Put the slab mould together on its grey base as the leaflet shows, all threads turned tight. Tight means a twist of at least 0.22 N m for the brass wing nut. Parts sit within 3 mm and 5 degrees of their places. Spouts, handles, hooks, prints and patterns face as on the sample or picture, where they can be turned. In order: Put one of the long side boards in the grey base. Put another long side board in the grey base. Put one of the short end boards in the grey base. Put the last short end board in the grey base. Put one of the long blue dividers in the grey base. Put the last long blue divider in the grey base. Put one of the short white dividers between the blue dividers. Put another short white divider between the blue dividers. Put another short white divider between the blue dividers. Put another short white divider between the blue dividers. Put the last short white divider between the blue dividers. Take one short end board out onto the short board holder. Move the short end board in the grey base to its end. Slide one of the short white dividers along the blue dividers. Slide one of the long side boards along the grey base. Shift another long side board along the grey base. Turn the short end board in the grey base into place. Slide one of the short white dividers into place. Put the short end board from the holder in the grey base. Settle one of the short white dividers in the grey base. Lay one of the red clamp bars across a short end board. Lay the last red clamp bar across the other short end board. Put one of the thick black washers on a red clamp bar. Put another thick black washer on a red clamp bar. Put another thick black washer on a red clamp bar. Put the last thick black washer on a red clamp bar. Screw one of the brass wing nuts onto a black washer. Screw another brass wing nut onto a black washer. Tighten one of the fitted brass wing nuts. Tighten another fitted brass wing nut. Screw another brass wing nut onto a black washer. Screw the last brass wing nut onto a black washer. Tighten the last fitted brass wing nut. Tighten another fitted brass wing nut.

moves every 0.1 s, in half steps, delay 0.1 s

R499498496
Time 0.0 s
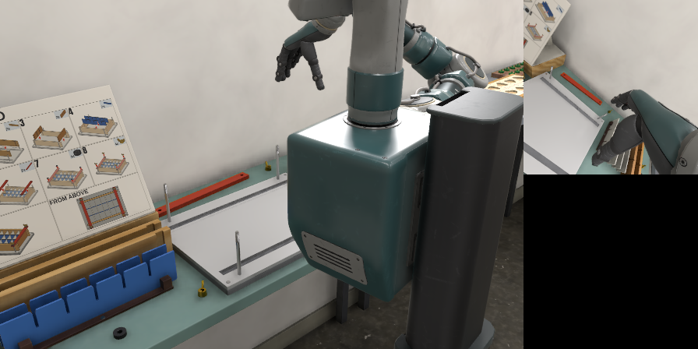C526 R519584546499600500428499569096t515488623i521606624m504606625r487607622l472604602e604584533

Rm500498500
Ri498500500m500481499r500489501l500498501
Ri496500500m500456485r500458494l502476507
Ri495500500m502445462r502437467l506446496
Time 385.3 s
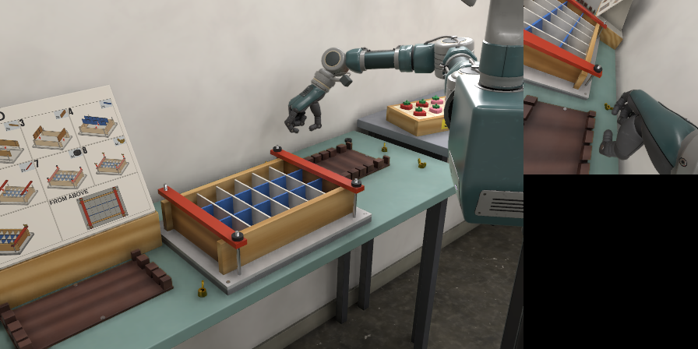C526 R528644618499600500405499470019t517523606i517570608m506544574r491540566l479539560e622586591

R563530572500522500500
R565530572502522499500e515506495
R564530570502526499500
R566530569500530500500
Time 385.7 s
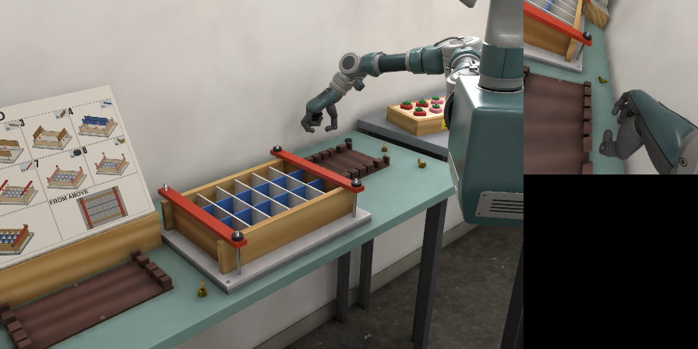C526 R542651635499600500401499487019t517523606i517570608m506544574r491540566l479539560e627586589

R564528570500530500500
R564530570502534499500
R562530571502536499500
R561530567502536499500
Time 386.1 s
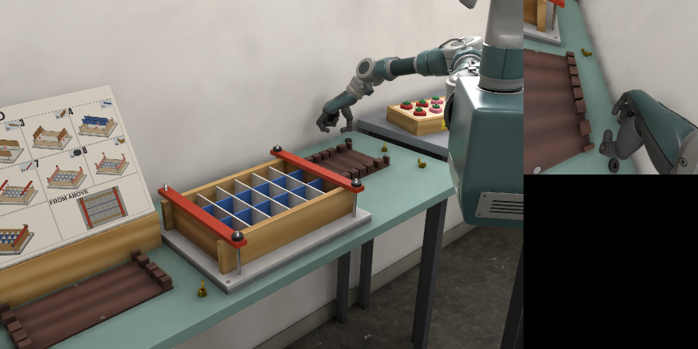C526 R556658651499600500401499512019t517523606i517570608m506544574r491540566l479539560e629586589

R552530559502532499500
R542526546501526497500
R529522533500518500500
R518516517500512500500
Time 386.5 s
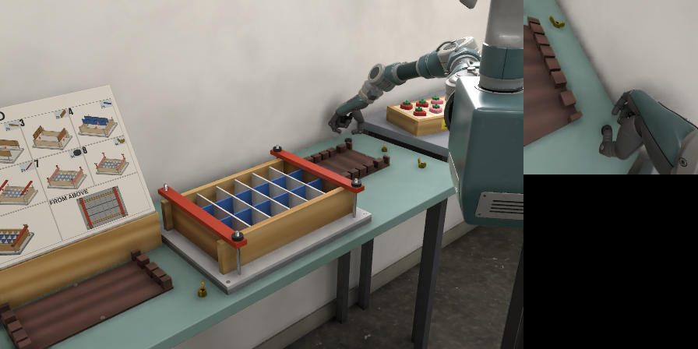C526 R566665663499600500406499533019t517523606i517570608m506544574r491540566l479539560e626587589

R508510506
R504504499
hold
hold
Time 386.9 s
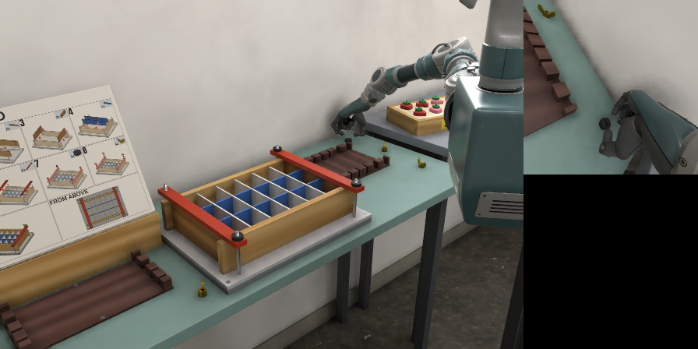C526 R568667666499600500407499536019t517523606i517570608m506544574r491540566l479539560e624588590

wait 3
R500496492
hold
R500496494
hold
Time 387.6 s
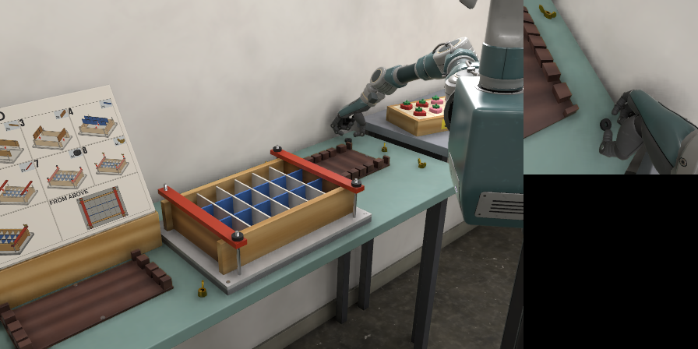C526 R568667665499600500407499536019t517523606i517570608m506544574r491540566l479539560e624588590

hold
R501500496
R501504496
R501512496
R501516496
R500514494
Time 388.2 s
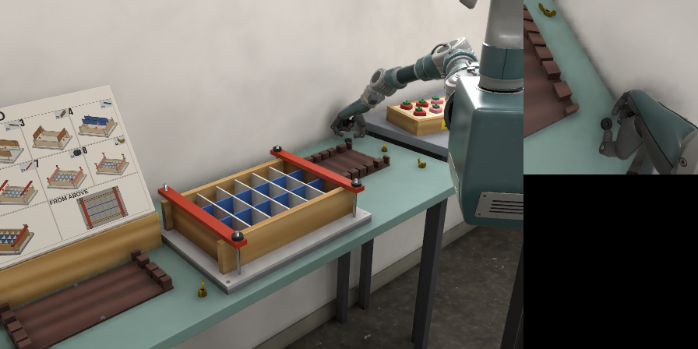C526 R568669665499600500407499536019t517523606i517570608m506544574r491540566l479539560e623588590

R501510496
R501506496
hold
R500498494
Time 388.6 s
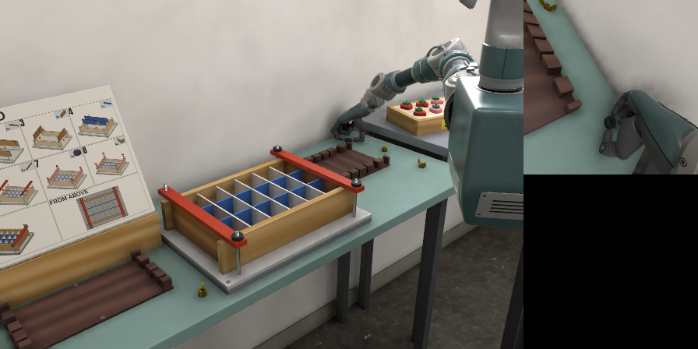C526 R568672666499600500407499536019t517523606i517570608m506544574r491540566l479539560e621589591

hold
Ri500501500
hold
Rt500503500i500498500
Rt500505500i500496501
hold
Ri501495500
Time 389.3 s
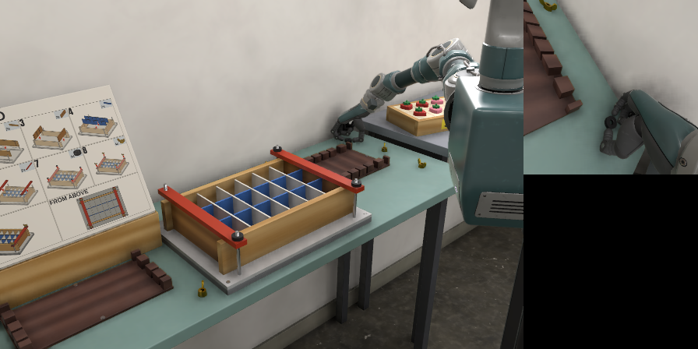C526 R568672665499600500407499536015t517526606i517568608m506544574r491540566l479539560e621589591

Rt501502500i501495500
Ri501495500
Rt500499500i500499500
Rt500501499i500498499m500500498r500500498l500500498
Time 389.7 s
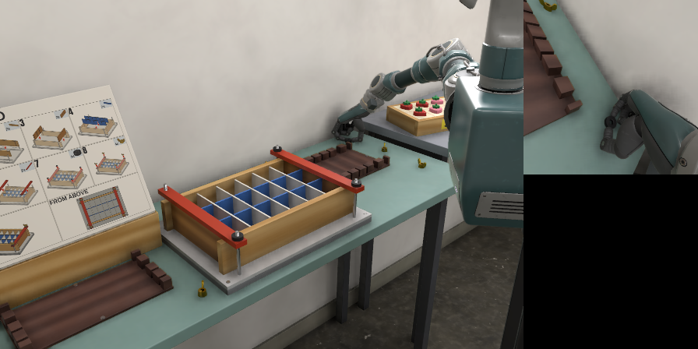C526 R568672665499600500407499536011t518528607i518564608m506544574r491540566l479539560e620589591

Rt500502498m500500497r500500497l500500497
Rt500505499i500496499m500500497
R500498494t500504499m500500497r500500497l501500497
Rm500500497r500500497
Rm500500497l501501498
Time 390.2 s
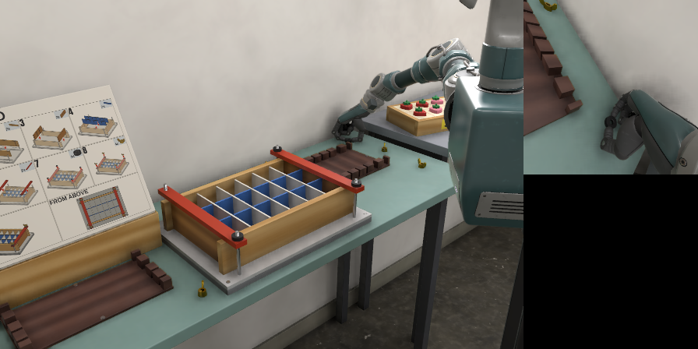C526 R568672665499600500407499536010t517528606i518563607m506544571r491540563l479539557e621589591

Rm500500497r499500497l500501498
hold
Ri501496499m500500497r500501498l500501498
hold
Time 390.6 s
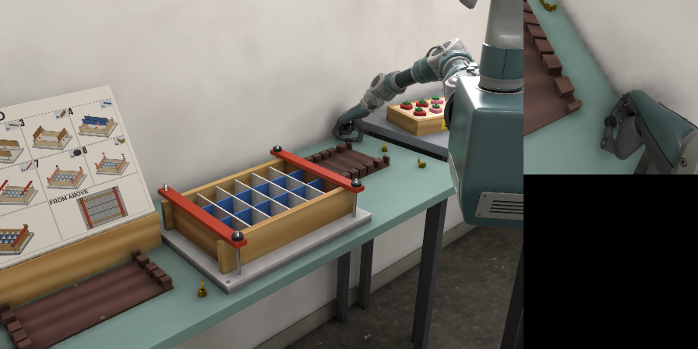C526 R568672665499600500407499536010t517529606i518564608m506544567r490540559l479540554e621589591

hold
R500496494m500501499r499501499l500501499
R500492492
R492484488
R481478481
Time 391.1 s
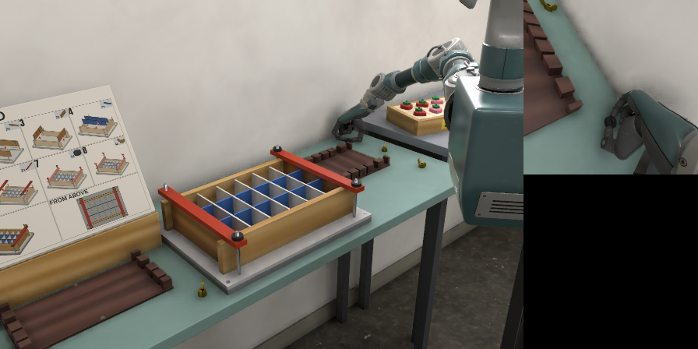C526 R568672665499600500407499536010t518529606i518564608m506544564r490541558l479541552e621588591

R466472467
R451470457
R434470445499500498500
R423474436
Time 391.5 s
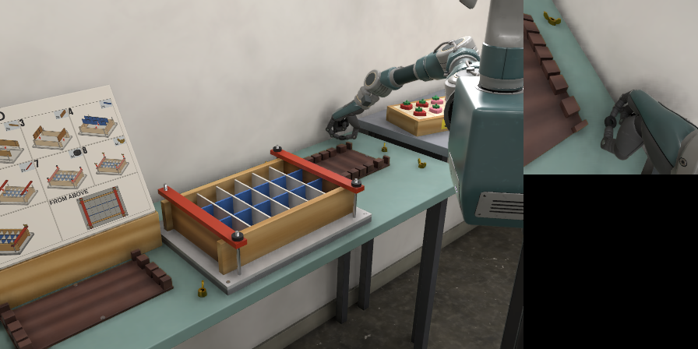C526 R561667659499600501407499536010t518529606i518564608m506545564r490541558l479542552e626587590

R418476434
R418476432500498500500
R418476432
R420478431
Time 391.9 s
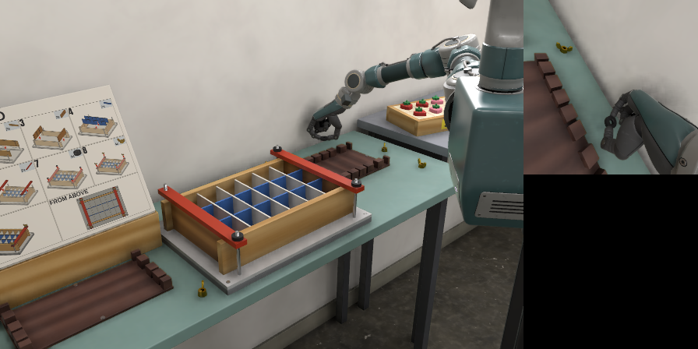C526 R543662646500600500407500536010t518529606i518564608m506545564r490541558l479542552e626585590

R421478429
R422476426
R424476425
R425478423499500498500
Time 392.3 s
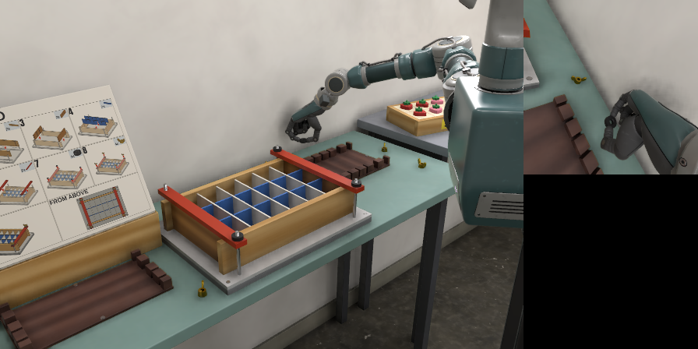C526 R526657631500600500406500535010t518529606i518564608m506545564r490541558l479542552e621586591

R427476422
R427476422
R429476422
R429476420500498500500
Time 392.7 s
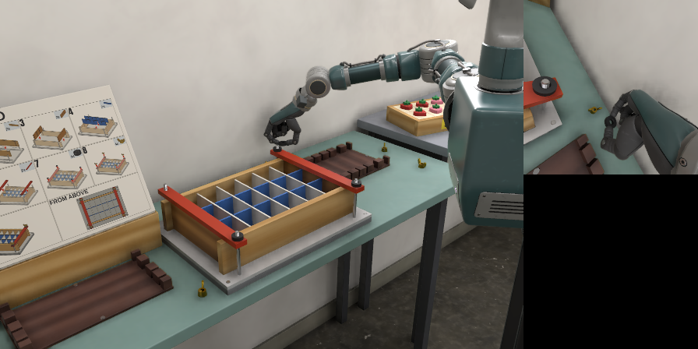C526 R509652614501600500406501535010t518529606i518564608m506545564r490541558l479542552e612588592

R429476420i501495497r500501499e438504503
R429476422e435500500
R429476422
R431478421
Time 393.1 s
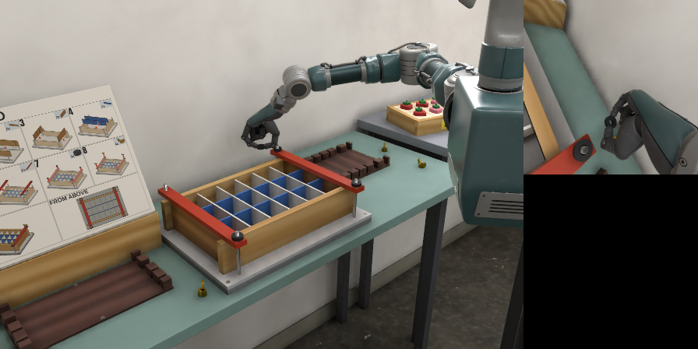C526 R493647597501600500406501534010t518529606i518564608m506545564r490542557l478542552e598589592

R431478421
R429478422
R430480419
R432482417
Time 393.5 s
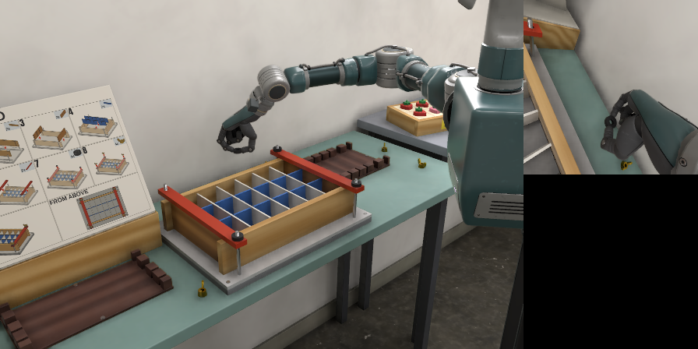C526 R478643581501600500406501535010t518529606i518564608m506545564r490542557l478542552e582590590

R434486416501500502500e419494469
R434490416
R436490415
R435492414501502502500
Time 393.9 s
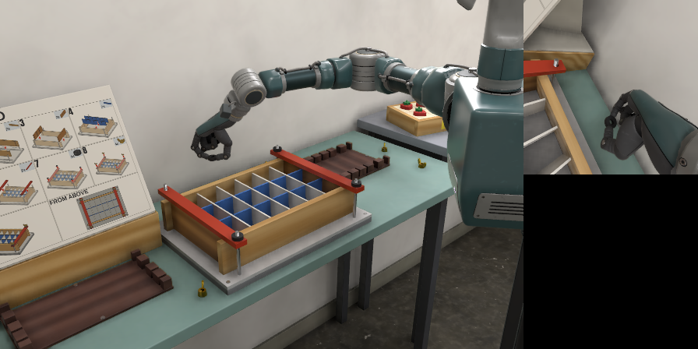C526 R462640563501600500406501534010t518529606i518564607m506545564r490542557l478542552e564590583

R435492414
R437494415
R444496421501502502500e433496441
R451500432
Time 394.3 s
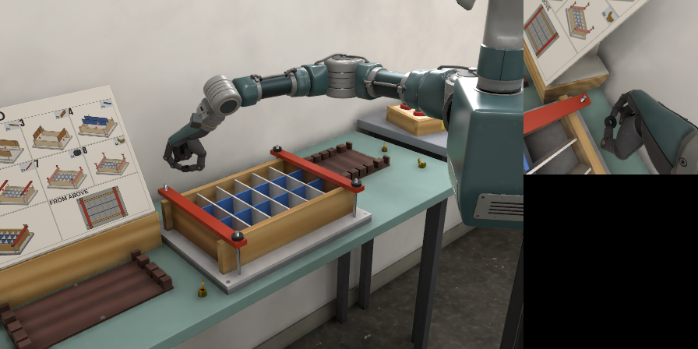C526 R448639544501600500406501535010t518529606i518564607m506545564r490542557l478542552e547591571

R463502449
R476502464
R488502481
R497504490
